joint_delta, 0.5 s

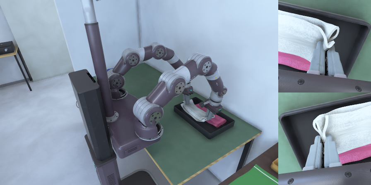R joints -2 54 7 84 16 37 -11, 528 -138 886, -1 16 -99, 1 99 16, 8. L joints -11 44 29 67 15 39 -1, 525 61 888, 0 -17 -99, 0 99 -17, 8. Torso joints 743. Base. Camera -231 -715 1629, 38 77 -52, 87 -48 -7

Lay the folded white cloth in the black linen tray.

R503535514481520470470497 L500537510481515471482497
